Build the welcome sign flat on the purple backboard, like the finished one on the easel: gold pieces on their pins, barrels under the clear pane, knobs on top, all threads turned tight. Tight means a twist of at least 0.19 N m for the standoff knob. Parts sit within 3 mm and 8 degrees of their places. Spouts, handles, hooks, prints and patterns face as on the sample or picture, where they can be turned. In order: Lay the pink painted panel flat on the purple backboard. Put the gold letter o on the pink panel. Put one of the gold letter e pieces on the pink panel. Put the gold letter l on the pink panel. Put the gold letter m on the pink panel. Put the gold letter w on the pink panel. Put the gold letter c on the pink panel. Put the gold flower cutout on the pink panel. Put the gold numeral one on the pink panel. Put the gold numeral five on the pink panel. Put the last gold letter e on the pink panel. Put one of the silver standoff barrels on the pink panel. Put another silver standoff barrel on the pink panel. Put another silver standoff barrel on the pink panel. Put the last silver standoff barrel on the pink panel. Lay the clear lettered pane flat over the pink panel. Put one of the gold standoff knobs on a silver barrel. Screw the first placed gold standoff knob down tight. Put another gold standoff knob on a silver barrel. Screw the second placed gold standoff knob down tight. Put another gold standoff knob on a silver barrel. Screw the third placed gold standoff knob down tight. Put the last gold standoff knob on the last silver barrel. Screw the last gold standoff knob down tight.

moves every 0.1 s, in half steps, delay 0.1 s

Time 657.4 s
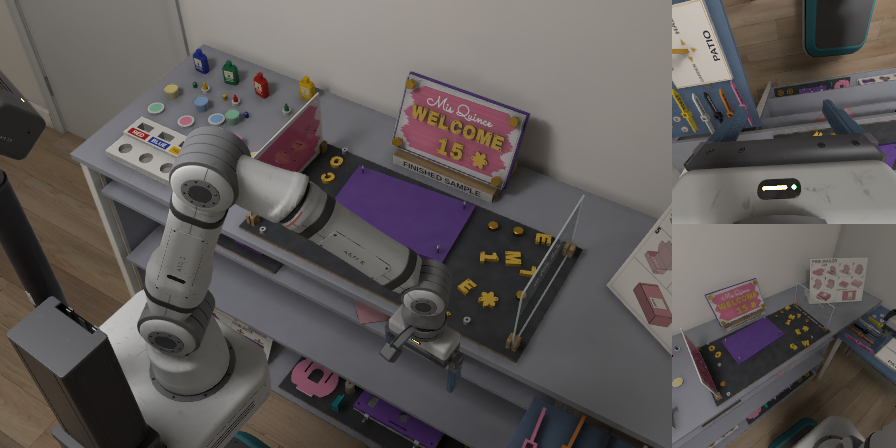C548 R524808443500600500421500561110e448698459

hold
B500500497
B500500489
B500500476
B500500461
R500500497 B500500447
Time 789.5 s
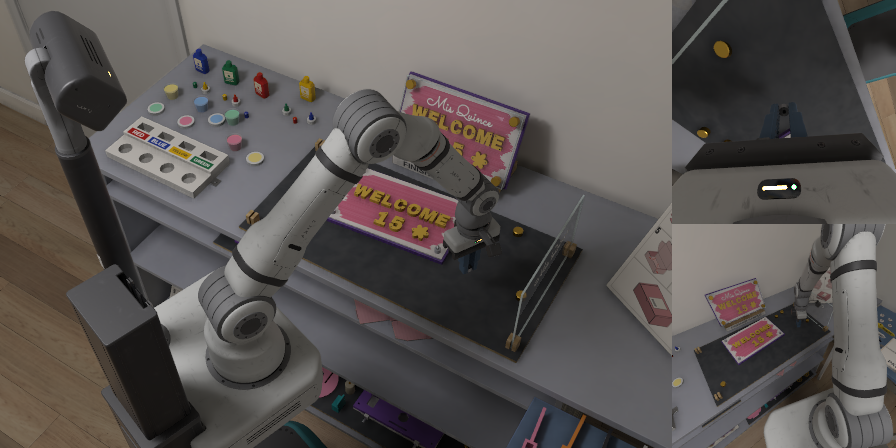C548 R557851532500600500410500456013e505722504

R509496627
R509498627
R511500626
R511506620
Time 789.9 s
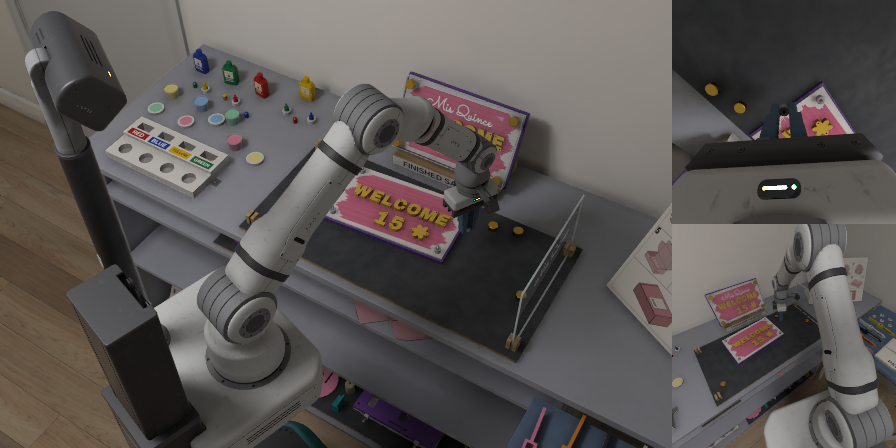C548 R559850564500600500410500456013e505730518

R510512610
R506518589
R503522567
R504524535
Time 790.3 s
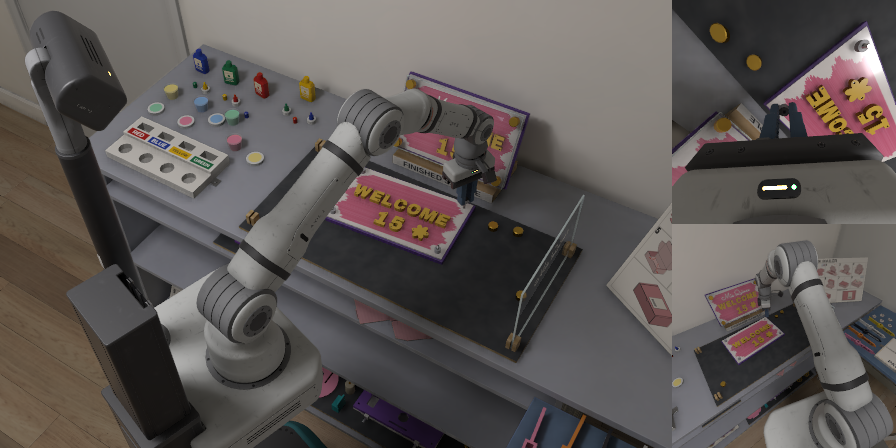C548 R561853586500600500410500456013e506743531

R501520513
R501512501
hold
hold
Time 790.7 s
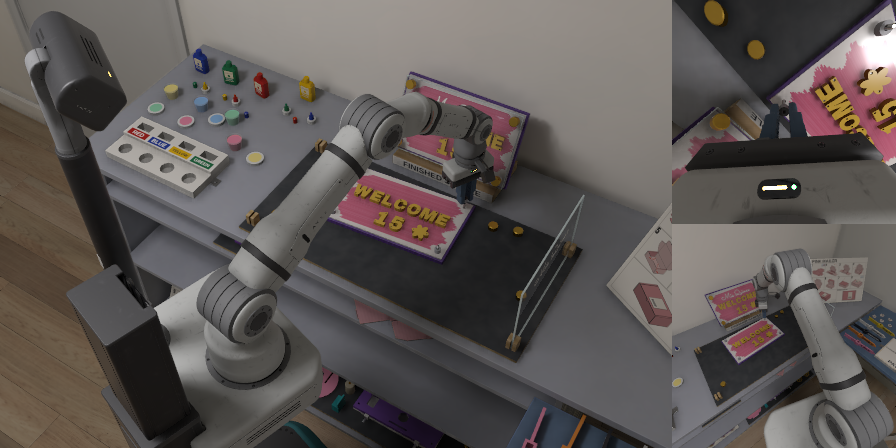C548 R562857589500600500410500456013e507748534

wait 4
R500500500
R499502499
R499504499
R500504500
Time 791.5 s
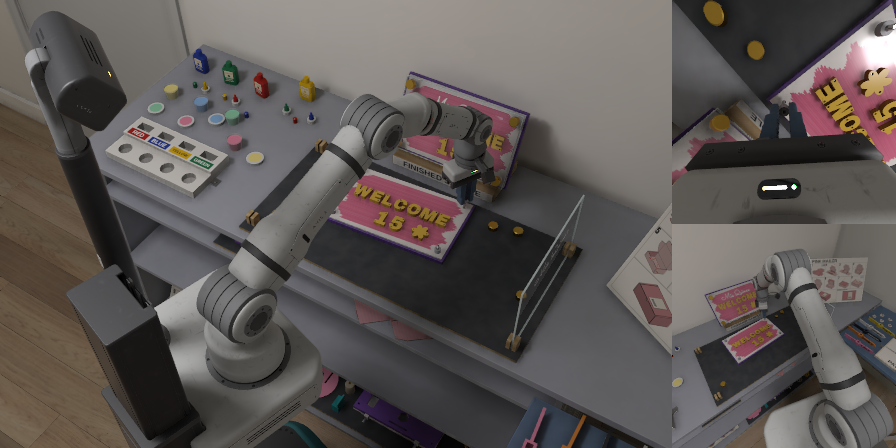C548 R562857589500600500410500456013e507748534

R500506500
R500510500
R500510500
R500510500
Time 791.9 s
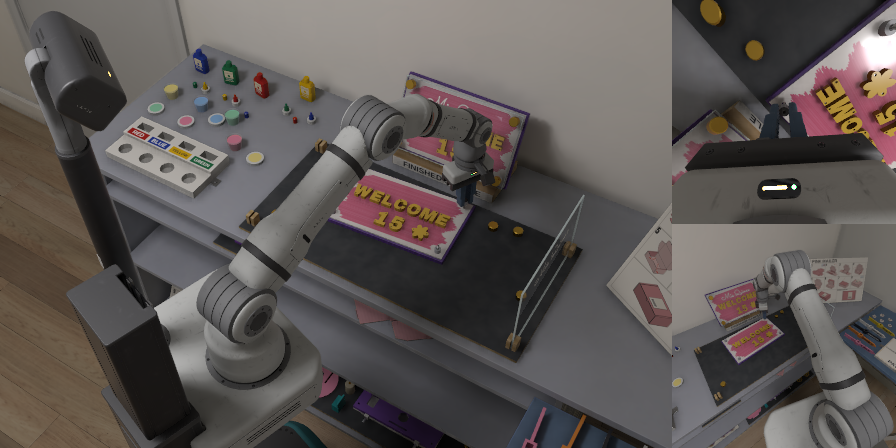C548 R562859589500600500410500456013e507749534

R499510499
R499510499
R500510500
R500510500
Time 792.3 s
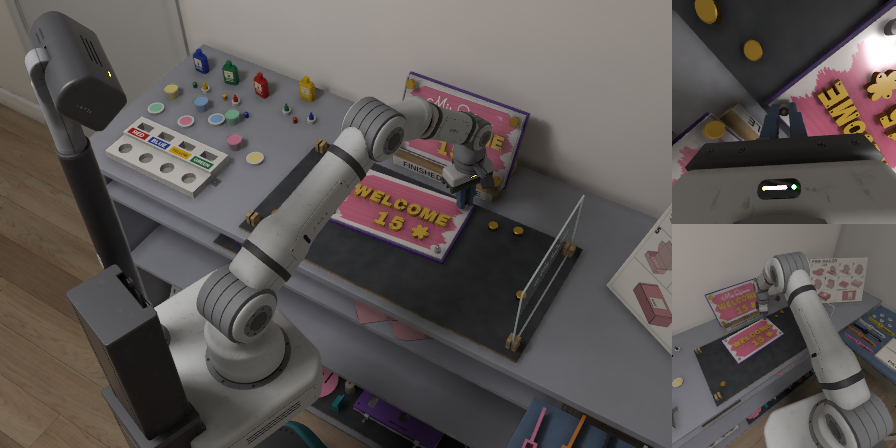C548 R562861589500600500410500456013e508750535

R500508500
hold
R500502500500500500510
hold
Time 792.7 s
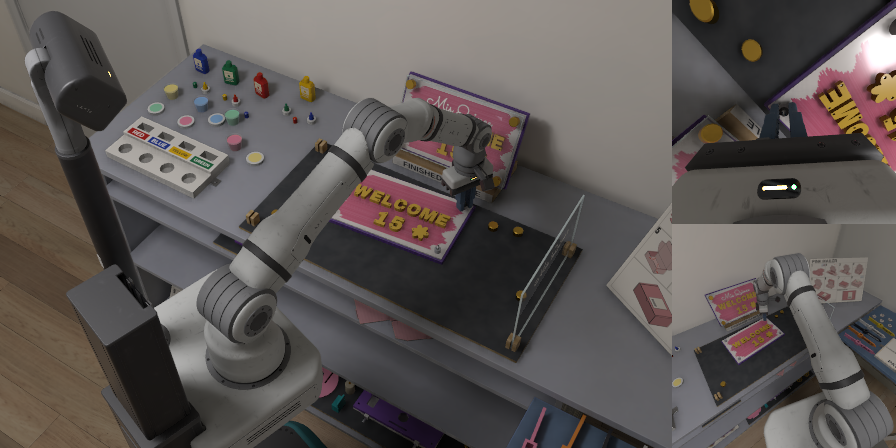C548 R562862589500600500410500456013e508751535

hold
hold
hold
hold
R500486500
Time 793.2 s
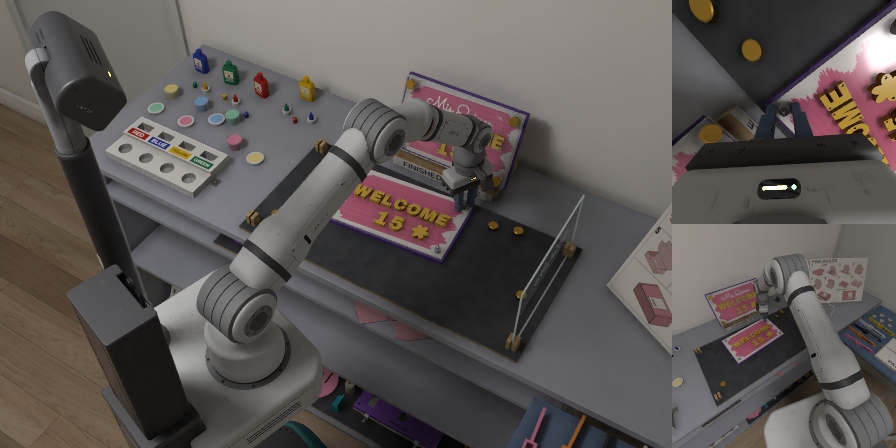C548 R562863589500600500410500456023e508752535

R500468500500500500509
R499440499
R500414497
R506394494500502500500
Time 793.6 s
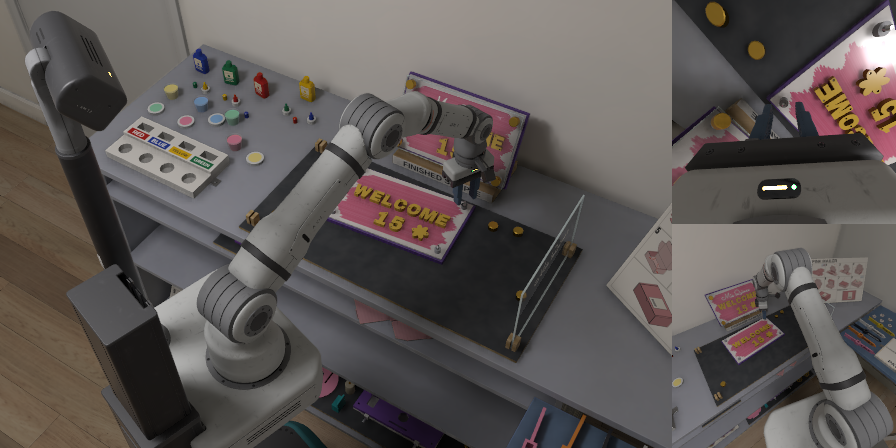C548 R562853589500600500410500456032e507747534

R514384489501506501500
R527386479501514501500
R542394468503522500500
R560410456504534501500
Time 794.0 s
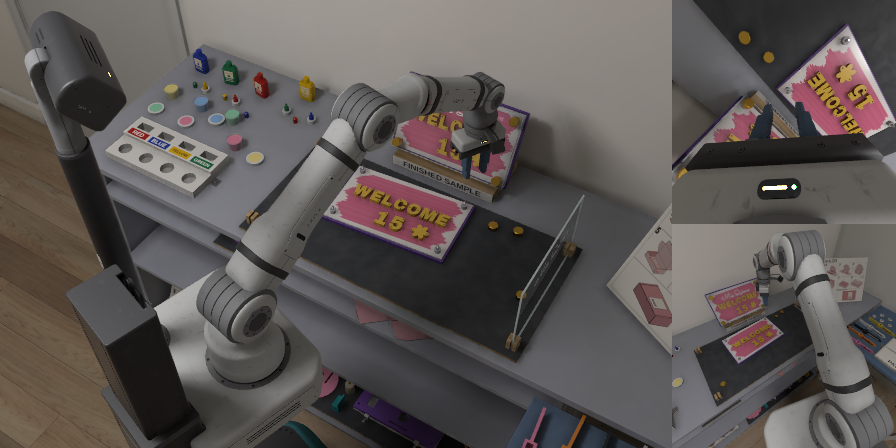C548 R566829585500600502407500462032e504737528

R573428443506542503500
R585448435507548502500
R590462432507552502500
R593476429507552499500
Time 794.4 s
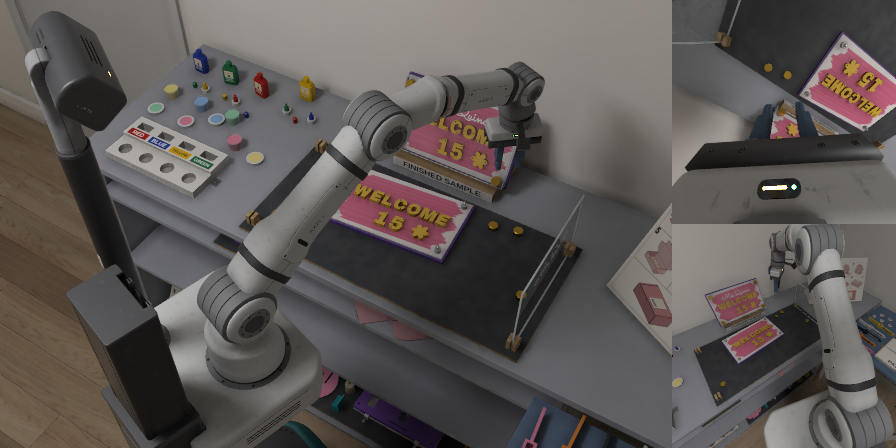C548 R580815575500600506401500489032e508734518

R596486429507554499500
R593494429507554499500
R589500434506552497500
R573506446506544497500
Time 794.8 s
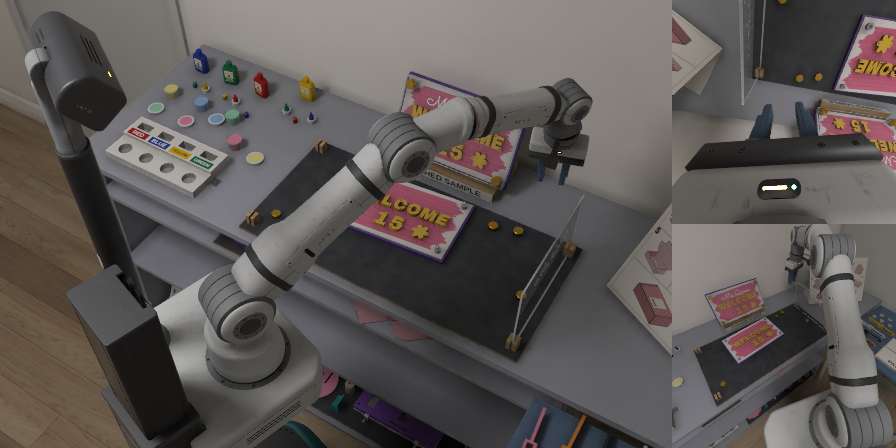C548 R601811559503599511405500530032e518739510

R554510458504534496500
R536512474503522497500
R517514486501510499500
R507510496
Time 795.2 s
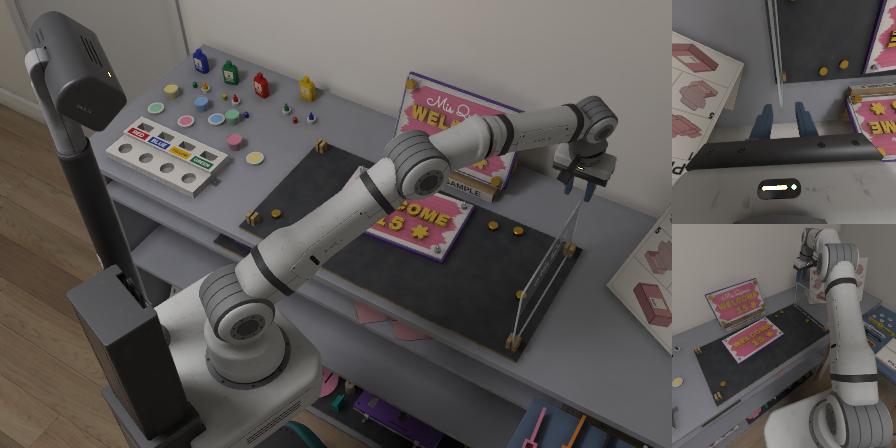C548 R614814549508599513416499555032e525746506

hold
hold
hold
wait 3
R500512500500500500497
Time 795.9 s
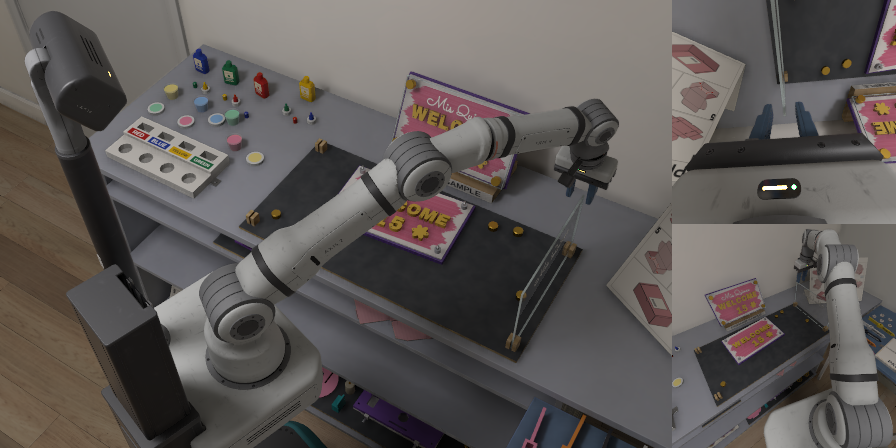C548 R614815549508599513417500555032e525746506

R503528503500500500486
R504546504
R504558507
R504558507
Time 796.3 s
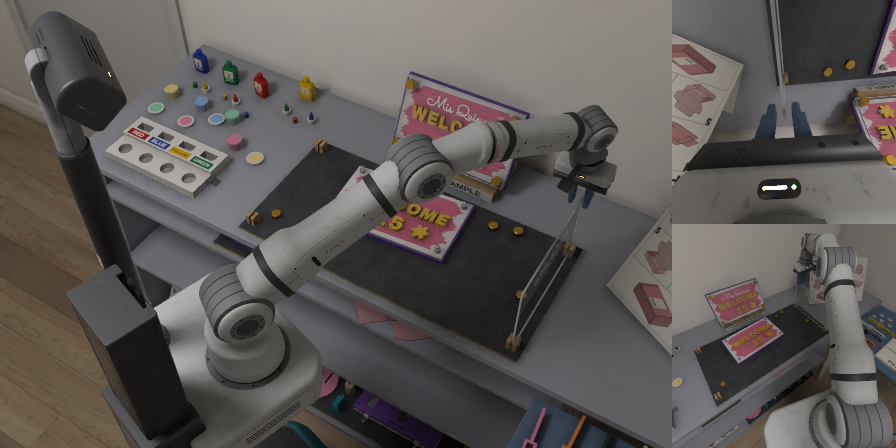C548 R615820550508599513417500555018e526749506

R504552507
R504536504
R501522501
R500508500
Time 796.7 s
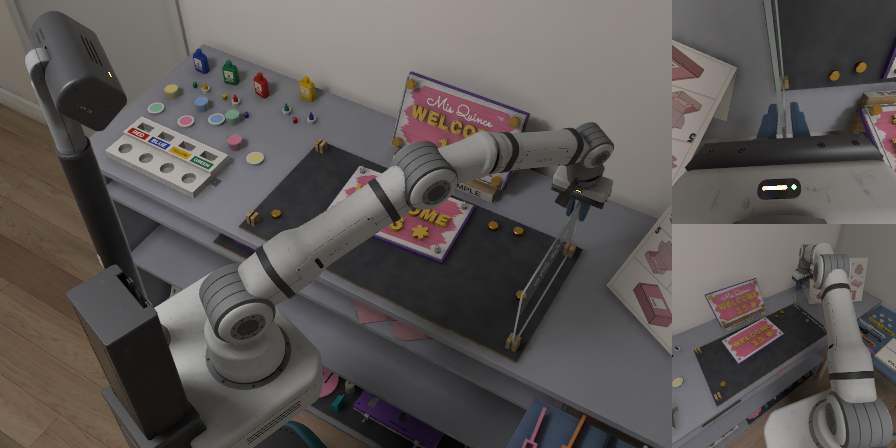C548 R616832551508599513417500555018e528754508

hold
R500500500500500500482
hold
hold
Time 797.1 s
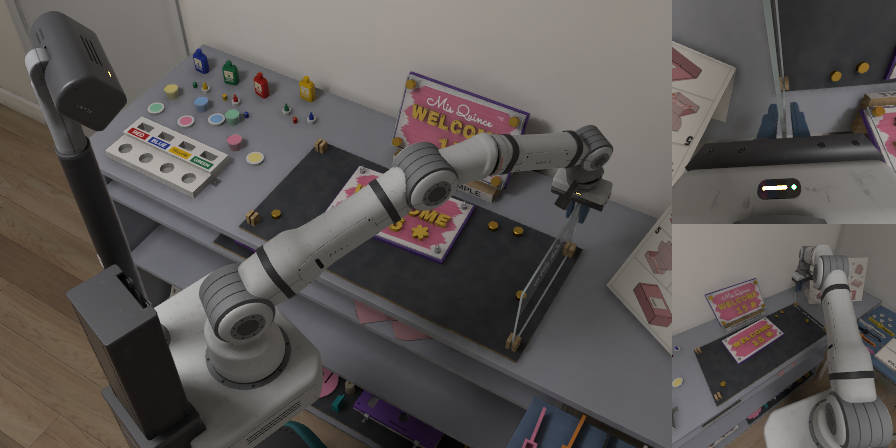C548 R616833551508599513417500555018e528755508

hold
hold
hold
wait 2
R500490500
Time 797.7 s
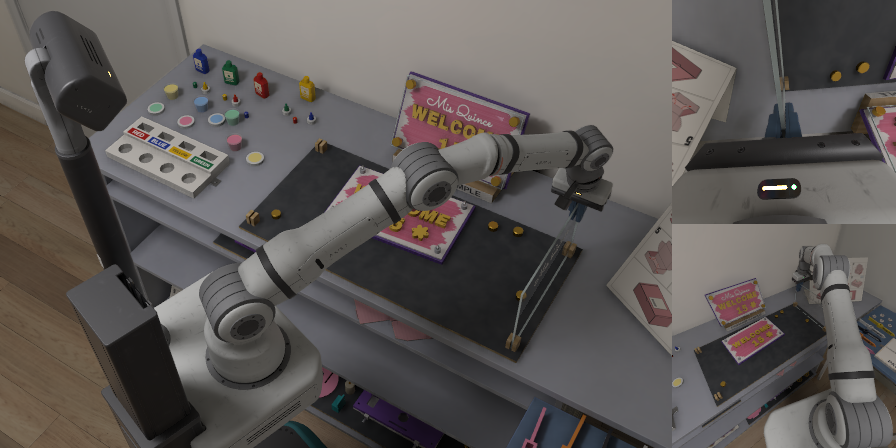C548 R616833551508599513417500555004e528755508

R500478500
R499460499
R496446499
R496446501497504500500
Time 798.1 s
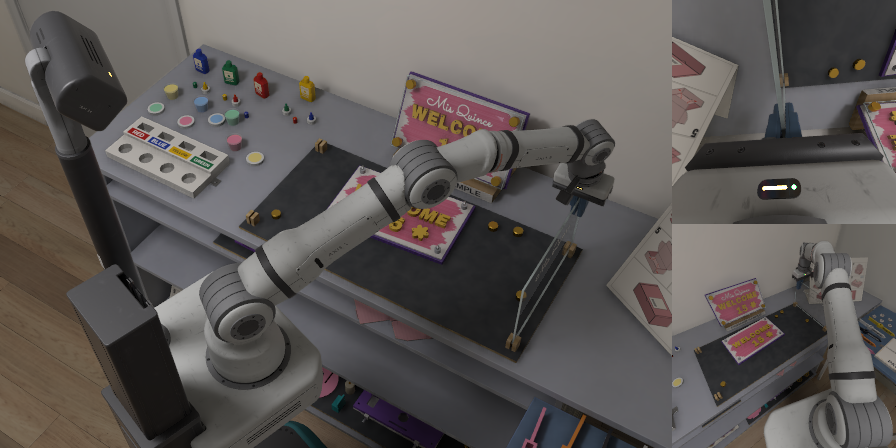C548 R616827551509599514417500555004e528753507

R496458504497510500500
R491476511499520501500
R483488517499532501500
R471496519499542501500
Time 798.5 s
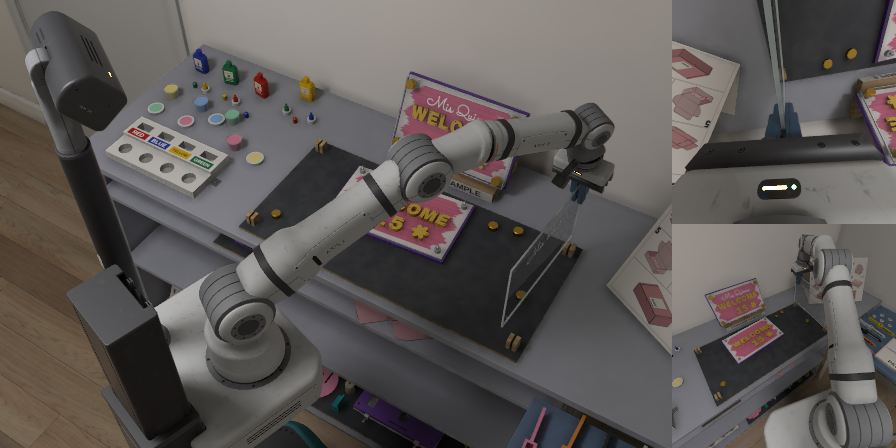C548 R615820553510599512424500565004e526750508

R464496521499550501500
R457496516496554501500
R452496516497556503500
R443498513499556501500
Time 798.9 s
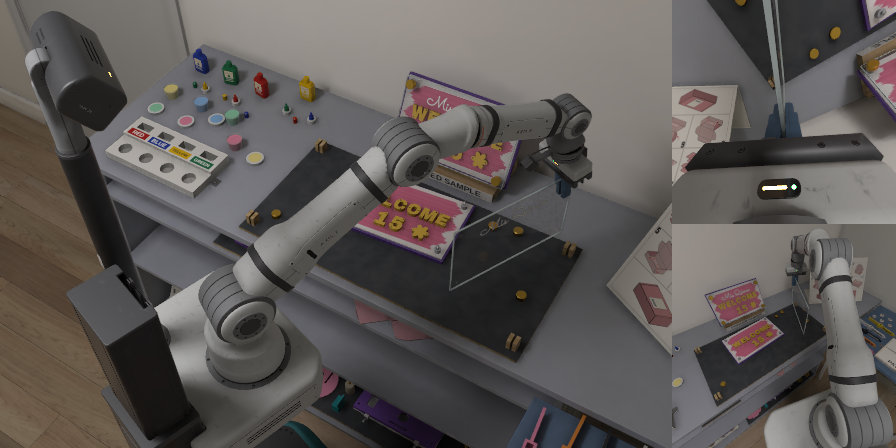C548 R607820558514599507454500589004e520742511

R438498510499556501500
R429496507497556503500
R422498509499556504500
R414498508500556503500
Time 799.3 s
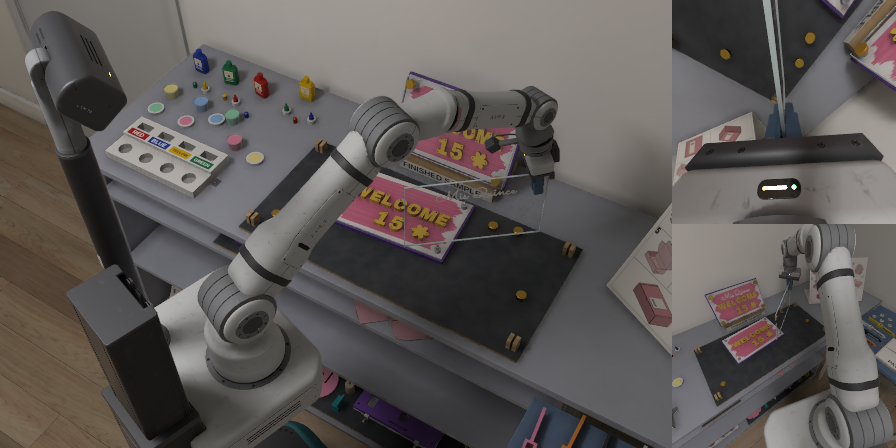C548 R595820560516599501491500600004e511732513

R408498508500554503500
R406496510499550504500
R411498511499546504500
R418498513500542503500
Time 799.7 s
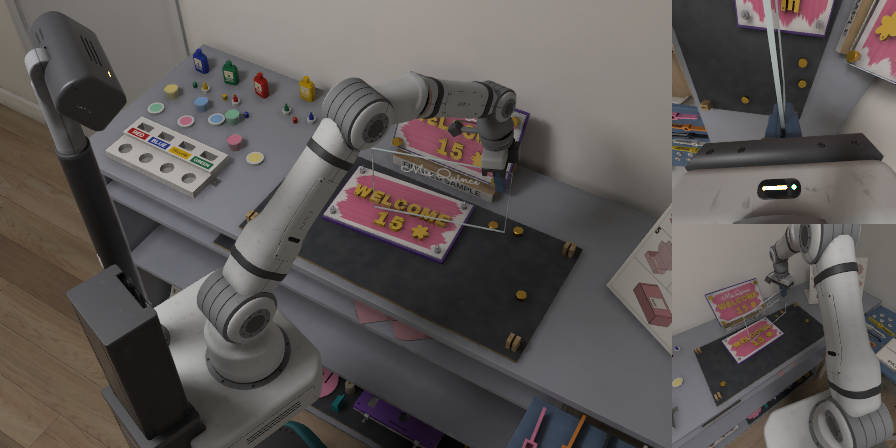C548 R573820562515599494536500593004e500723514

R423498513501538501500
R431498512501532504500
R438498513501526504500
R449498513501520501500
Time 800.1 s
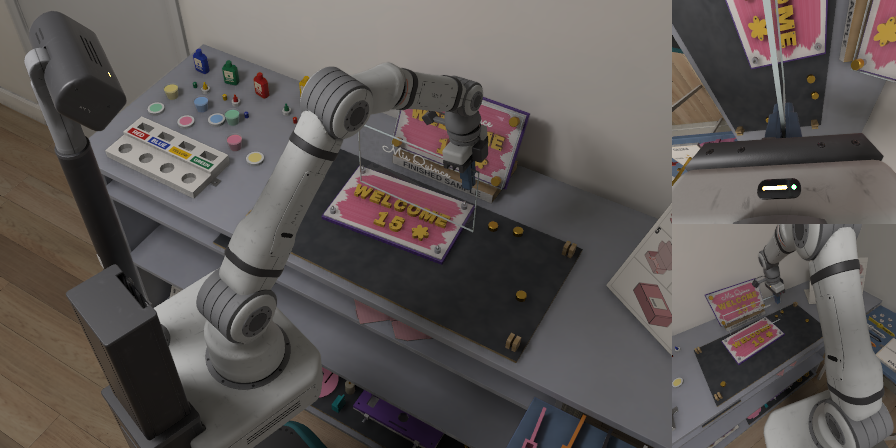C548 R557820565512599490560500580004e492718515

R456500512501516501500
R466506511503510503500
R477512508501506504500
R489522505
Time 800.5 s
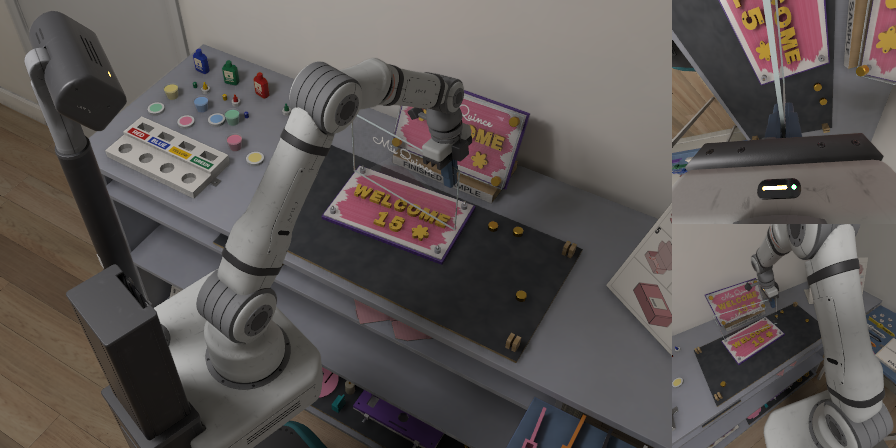C548 R549821568511599490568500573004e488716517

R497528503503502503500
R500524500504500501500
R500514500
R499504499
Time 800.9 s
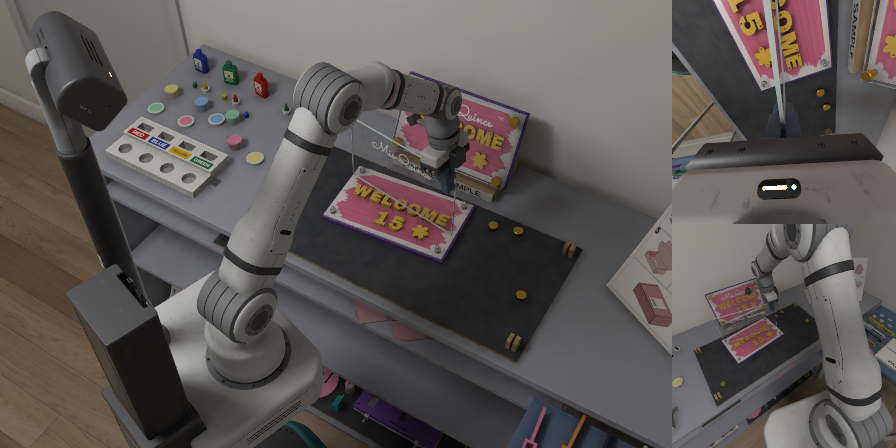C548 R548827568511599490569500572004e489718518

hold
hold
hold
R499500501500500500510
R499500501500500500506
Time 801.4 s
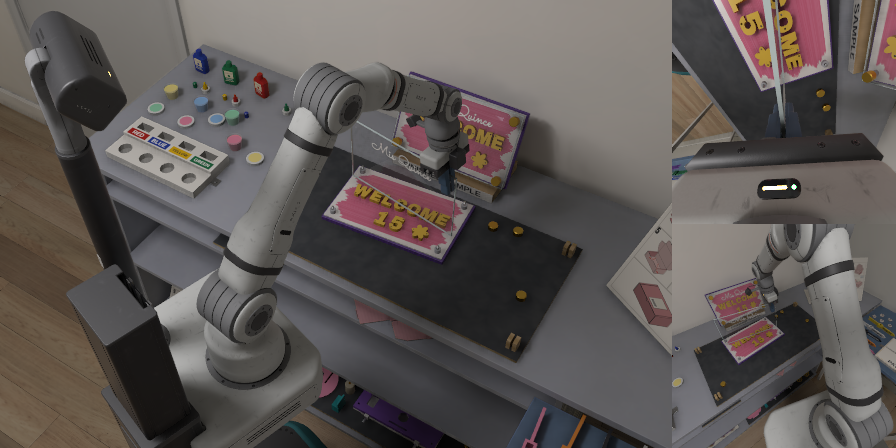C548 R548827568510599490569500573004e489718518

hold
hold
R500500500501500501500
R500500500506500506500
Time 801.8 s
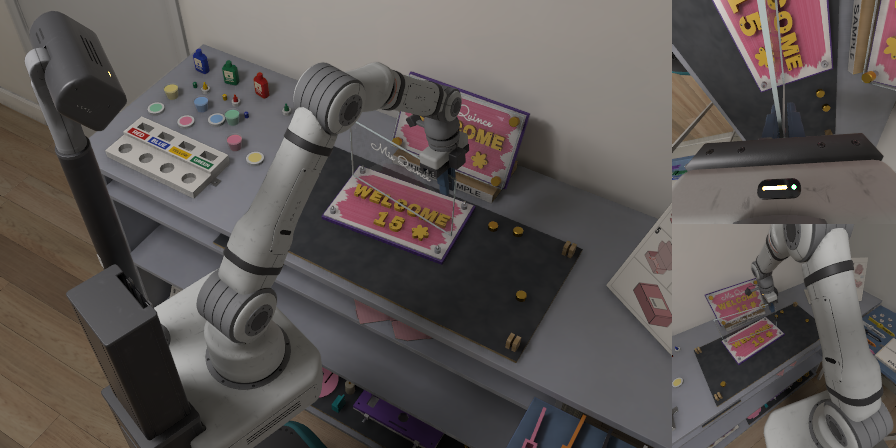C548 R548827568510599490569500573009e489718519

R497500500513500513500
R496502501519500520500
R493502504525500529500
R491504508533500537500
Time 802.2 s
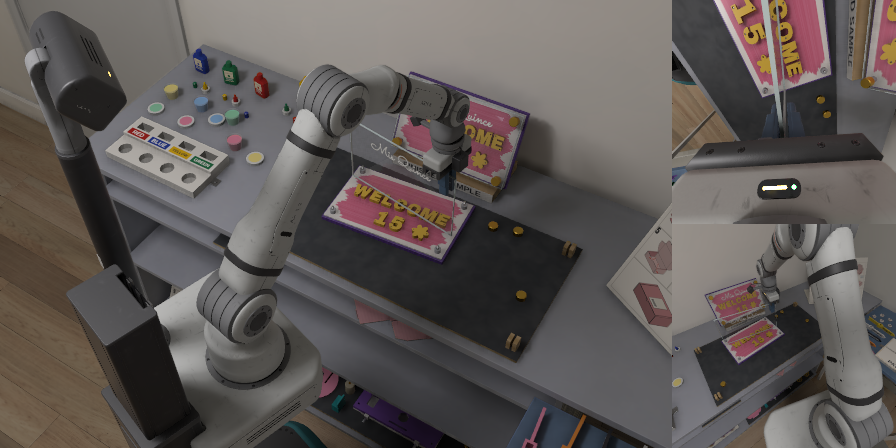C548 R547827569502600499569500572009e491718516

R491502508540500542500
R493500507542500543500
R491500508540500545500
R493500510540500545500
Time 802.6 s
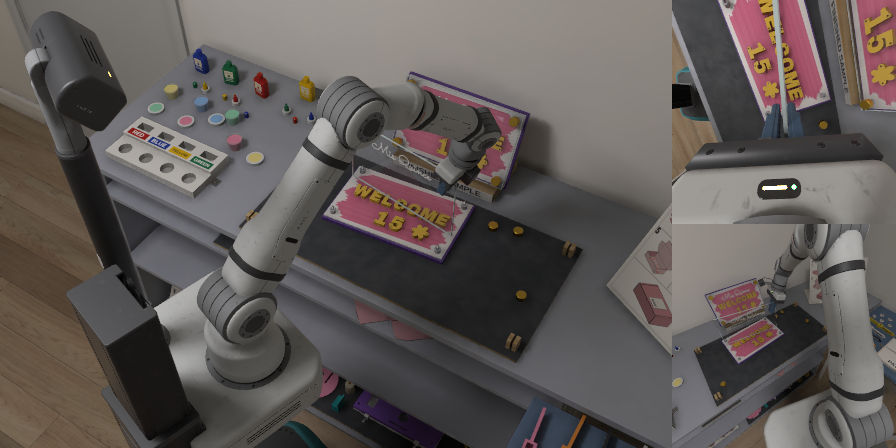C548 R545828570473593526569500572009e500721511

R491498508542500543500
R493498507543500545500
R494498506542500546500
R494498506540500545500
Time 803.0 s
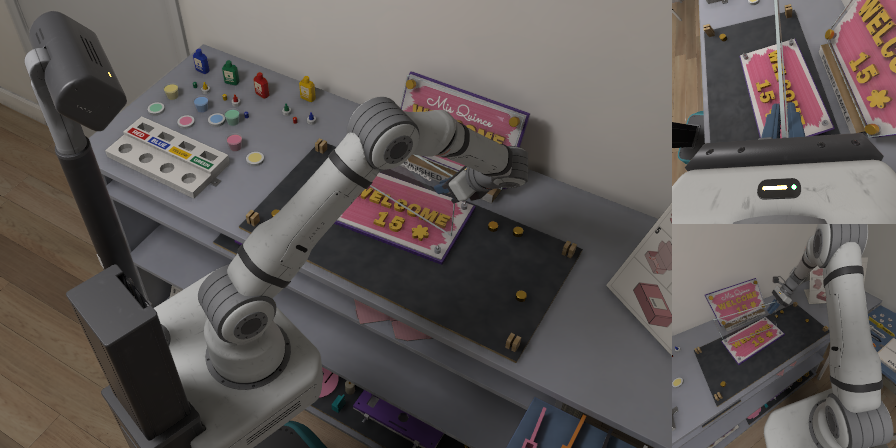C548 R544828572446567551569500573009e512731508

R493496504540502545500
R494496503539500543500
R499498501538500539500
R499498501532500533500
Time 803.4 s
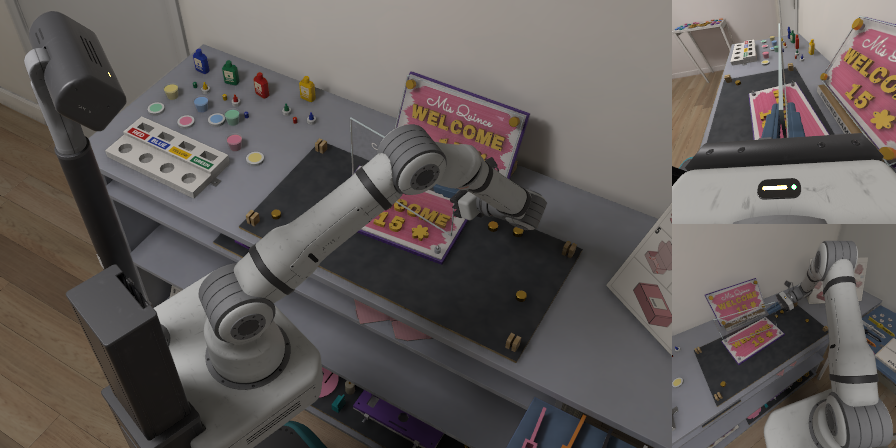C548 R543827573431528566569500572009e524746507

R497498500521500524500
R499498499512500516500
R499500499508500509491
hold
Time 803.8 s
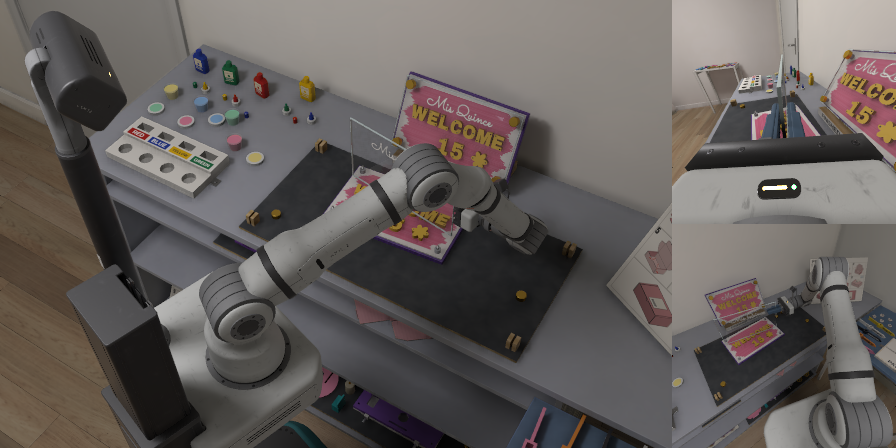C548 R543826574428502569569500572009e529757508

hold
hold
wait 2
R499490501
R499482501499500501500
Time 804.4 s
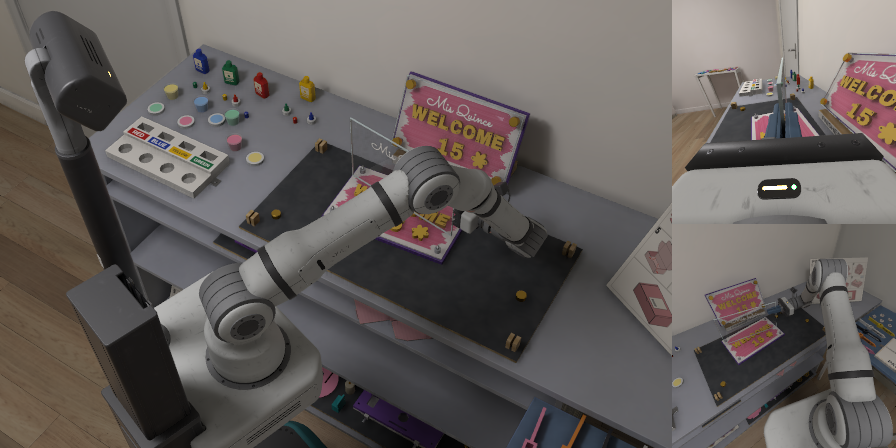C548 R543826573428500569569500572004e529758508

R500478500497498506500
R501484501493498510500
R503492506486496517500
R503496509478496524500
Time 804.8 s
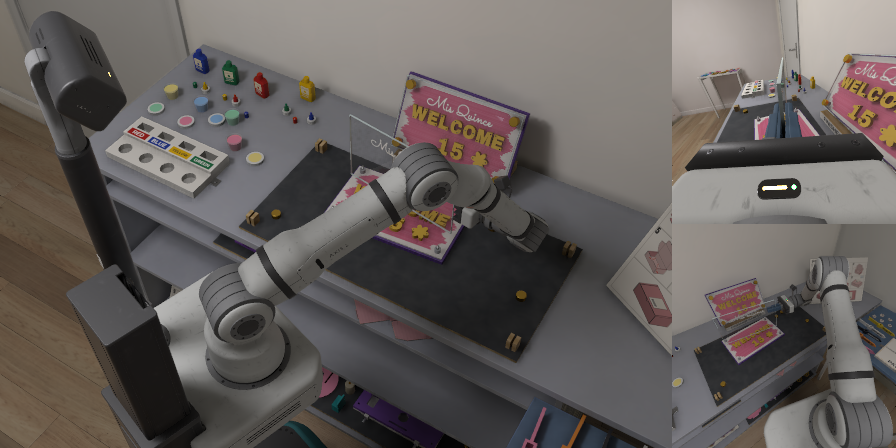C548 R543823574427501569568505573004e528755508

R504498510470494532500
R505496511461494538500
R505498514457492539500
R507498516457492539500
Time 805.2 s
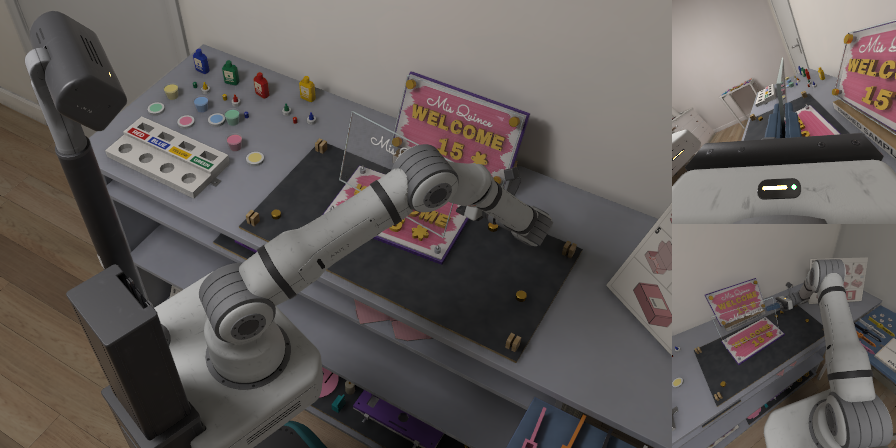C548 R544823576424500565561536571004e529759510

R507500516456494537500
R507500513454494536500
R507504513451492533500
R507512516450492532500
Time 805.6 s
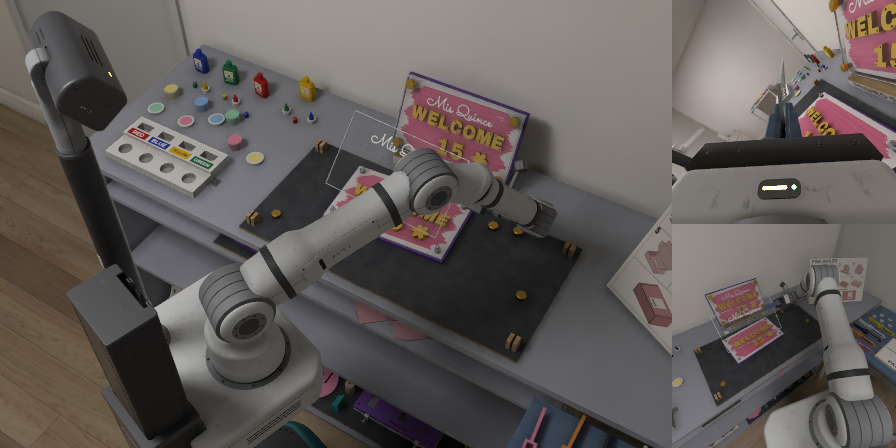C548 R546823579420500560541573555004e530764513

R508522517450494529500
R508526517450496526500
R508534514450496523500
R507540513454496519500
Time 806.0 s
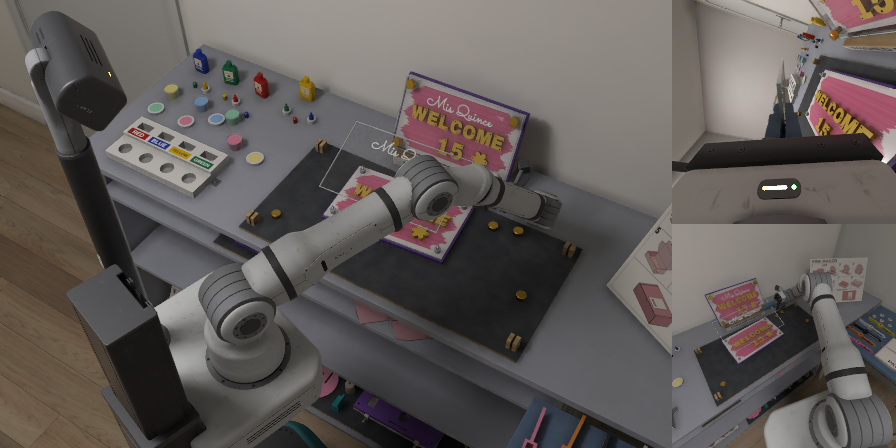C548 R548828583416505555521595524004e530771516

R505546514464496512500
R504552513473498507500
R503550509486500503500
R503544503494500500500
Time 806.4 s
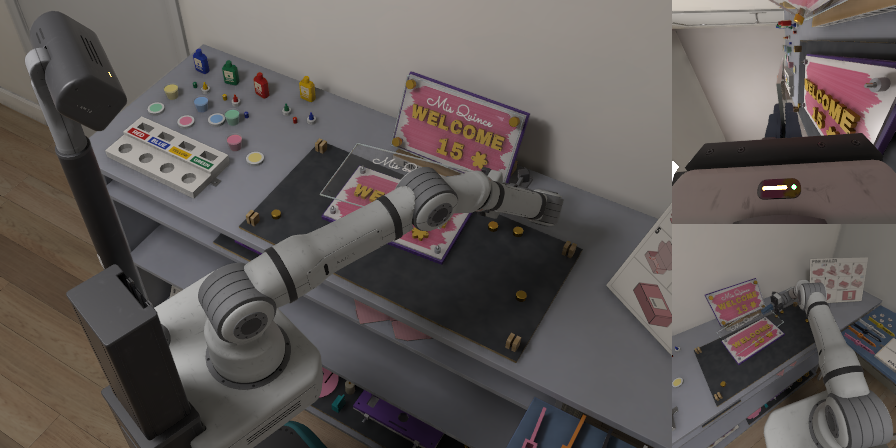C548 R549838586414513550512599496004e531782519

R501530501
R500516500
R499506499
hold
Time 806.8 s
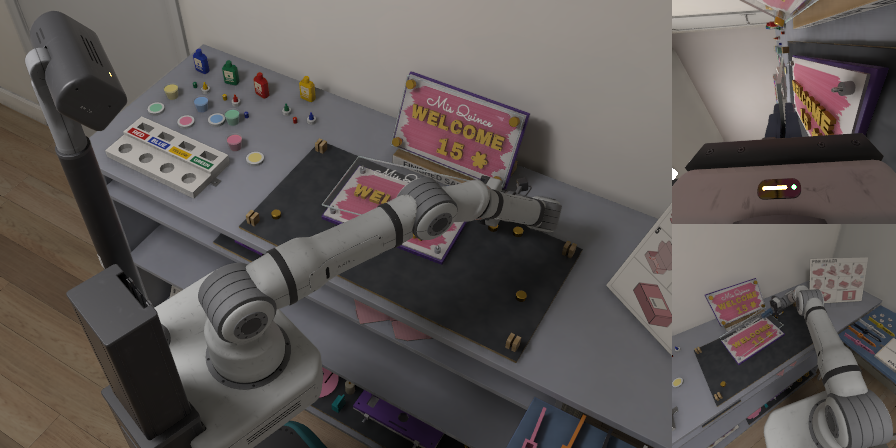C548 R550846587414515549513599493004e531789519

hold
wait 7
R499496499
hold
hold
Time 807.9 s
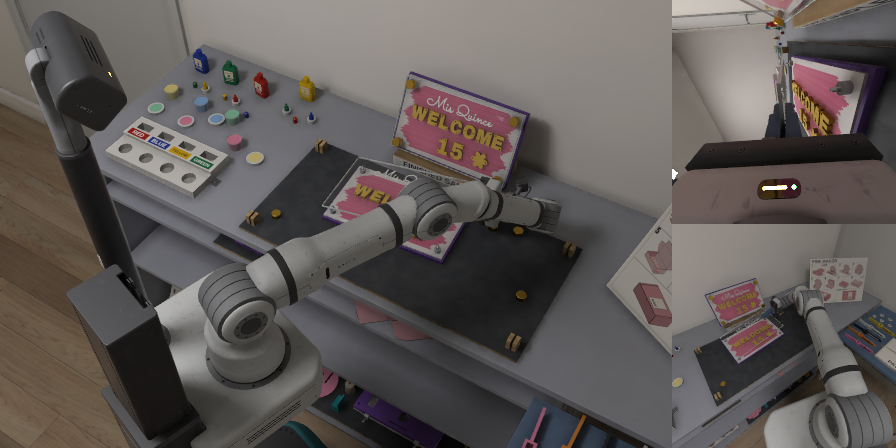C548 R550846587414515549513599493004e531789519

hold
R500500500500498503500
R500504500
R499510499
R499508499
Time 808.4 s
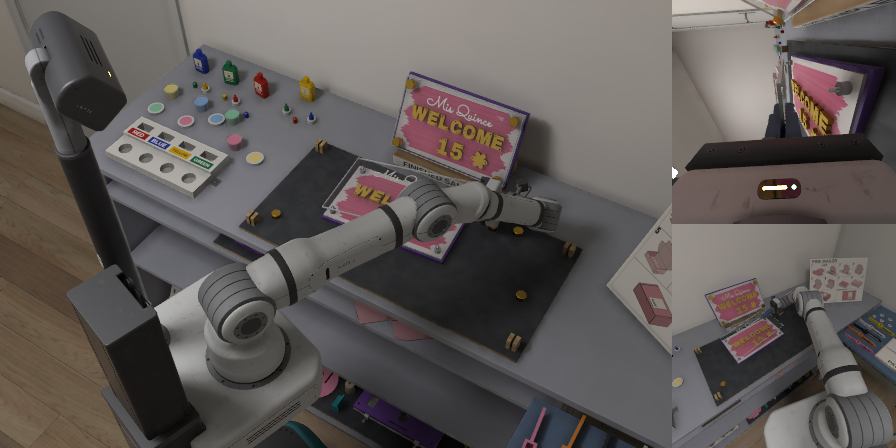C548 R550847587414515548513599493004e531790520

R499506499
R500504500
R501504499500500503500
hold
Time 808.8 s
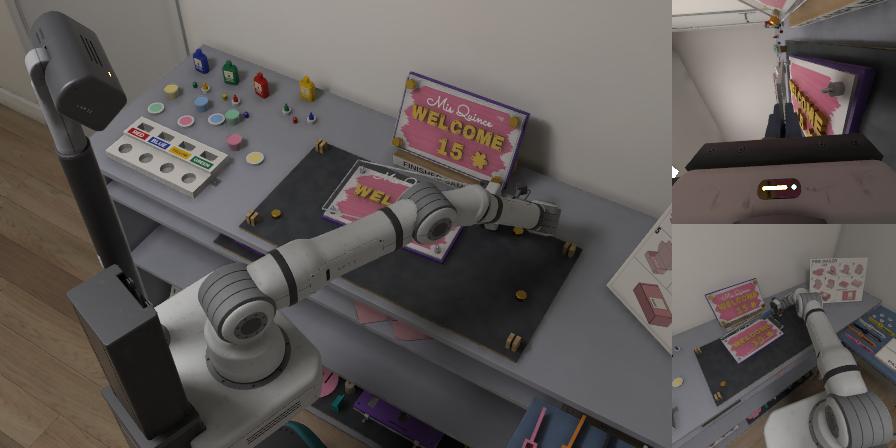C548 R550848587414514549512599493004e531792520

R503502497
R503502497
R503502497
R503502497
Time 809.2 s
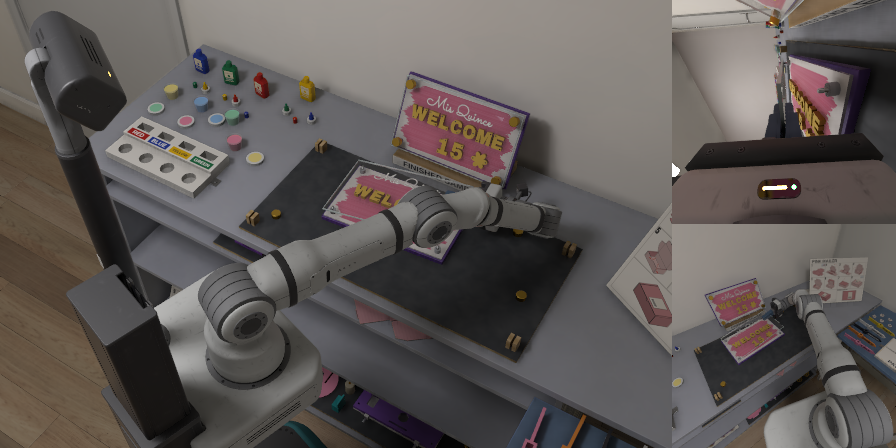C548 R550849586414513549511599494004e532794519

hold
R501500499
hold
hold
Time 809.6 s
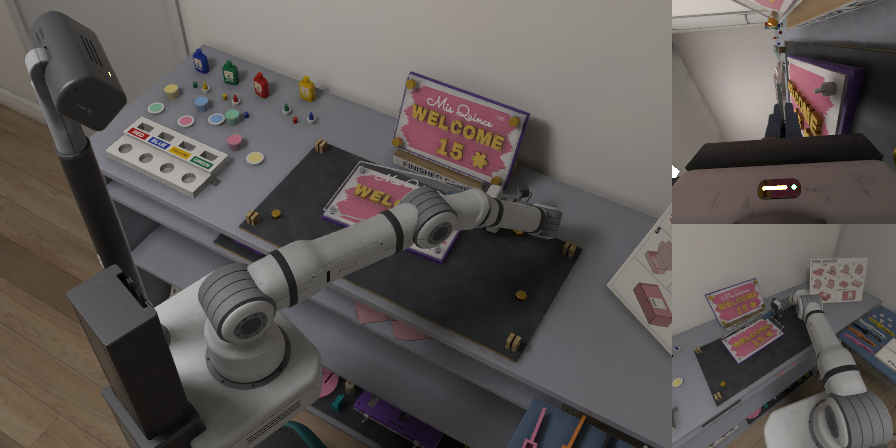C548 R551850586414514549512599493004e532794519

R500498497501500501540
R500498497500500500540
R501498499500498500540
R500498500501498501540
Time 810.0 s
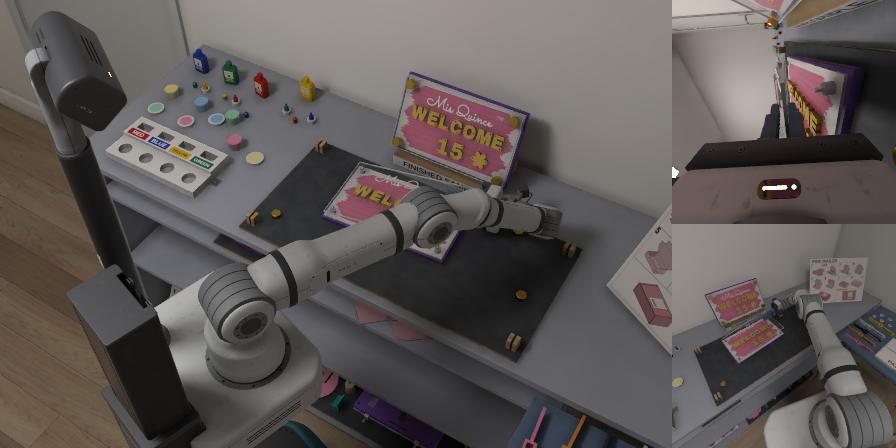C548 R551850586414514549512599493016e532794519

R499498499500500503540
R499498499501502501540
R500498500501500501534
R500500500501500501533
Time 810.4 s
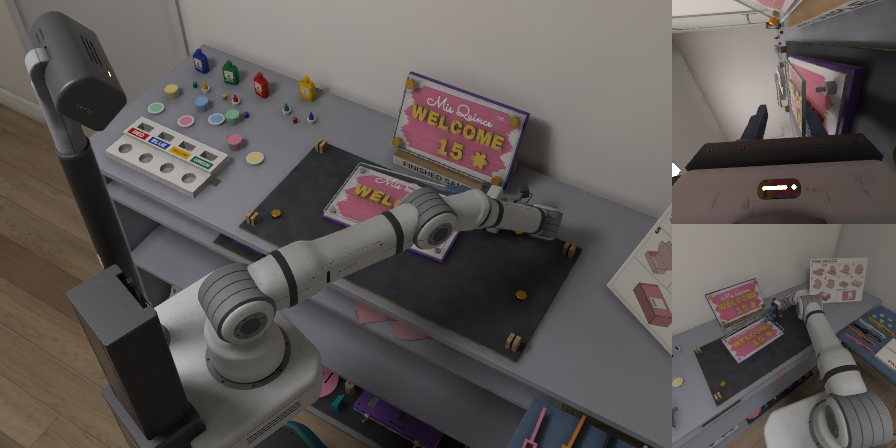C548 R551850586414513549511599494052e532795519

hold
R499498499501500501500
hold
hold
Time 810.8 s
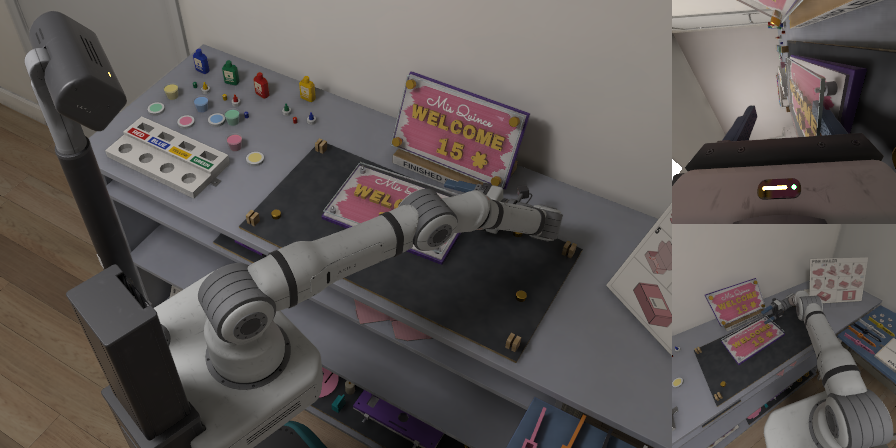C548 R551850586414511549510599495081e532796519

R500498500
hold
hold
hold
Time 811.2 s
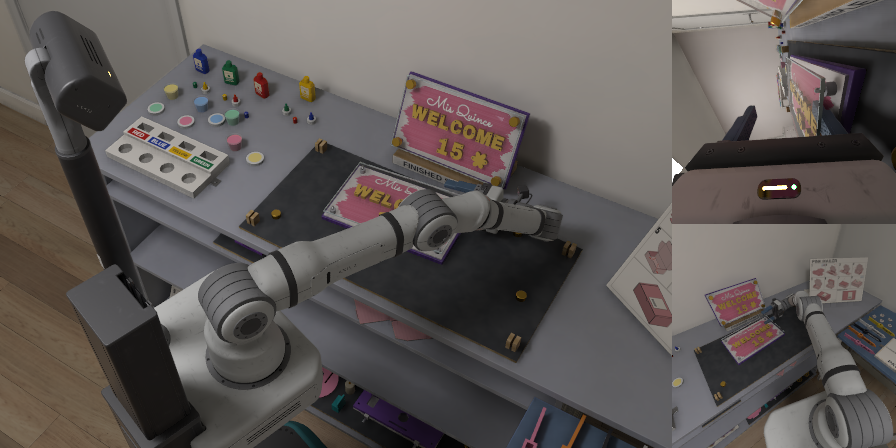C548 R551850586414511549510599495081e532796519

hold
R503500497497500497500
R509500494496500493500
R516500490493500484500
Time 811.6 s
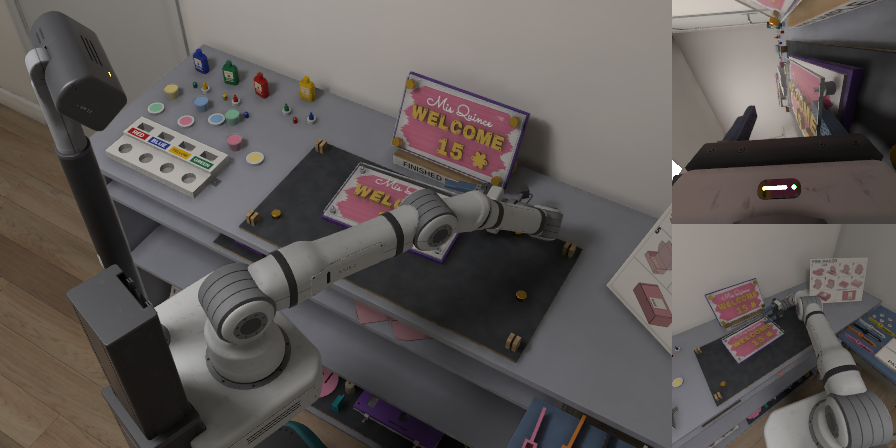C548 R551850586414513549511599494081e532796519

R520500489488500476500
R521502488482500467500
R521504488478500463500
R517504489479500464500
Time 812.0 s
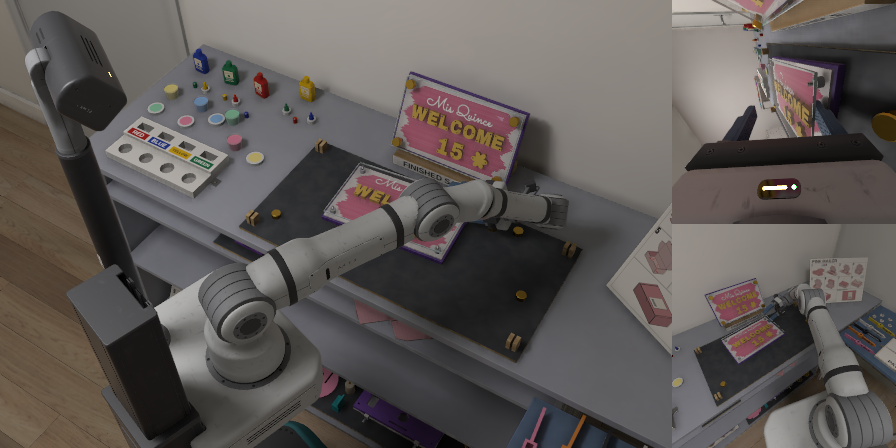C548 R555850584417531547527595485081e532788518

R511506492484500469500
R507504496489500477500
R506500497493500487500
hold
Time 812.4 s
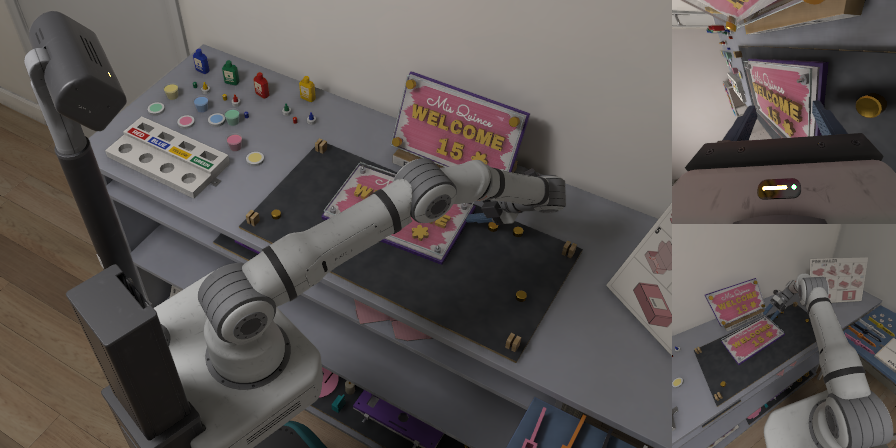C548 R558851582427555542548584473081e530775518

R500502500499500499500
hold
hold
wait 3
R501486496
